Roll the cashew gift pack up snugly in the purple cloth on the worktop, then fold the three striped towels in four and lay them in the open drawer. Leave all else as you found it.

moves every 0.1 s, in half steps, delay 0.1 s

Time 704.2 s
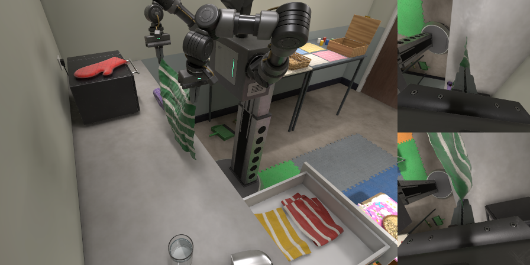C539 R460614533507599484409500458002e456550607 L500615444493598516409500458002e571546432

hold
hold
hold
hold
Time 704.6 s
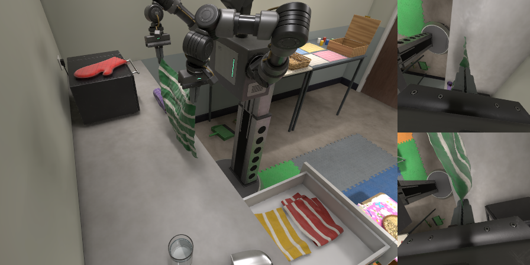C539 R460614533507599484409500458002e456550607 L500615445493598516409500458002e571546432

hold
hold
hold
hold
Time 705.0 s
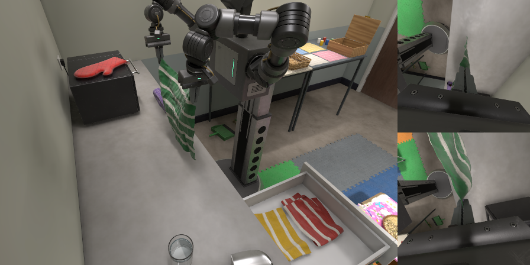C539 R460614533507599484409500458002e456550607 L500615444493598516409500458002e571546432

hold
hold
hold
hold
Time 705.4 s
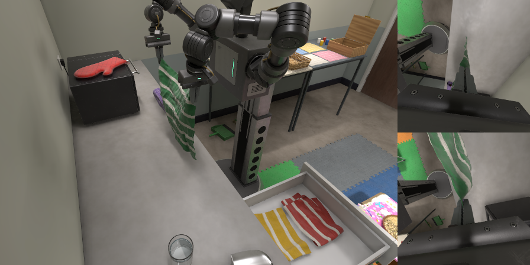C539 R460614533507599484409500458002e456550607 L500615445493598516409500458002e571546432

hold
hold
hold
hold
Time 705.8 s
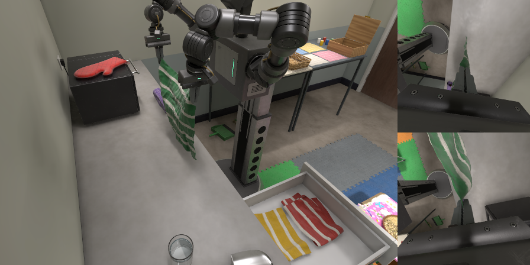C539 R460614533507599484409500458002e456550607 L500615444493598516409500458002e571546432

hold
R509502505 L510500502499502498500
R518502509502500499500e506492508 L521502505
R528504515504500498500e513482513 L531504509498500496500
R539504521504498498500e520476517 L542504513498500496500
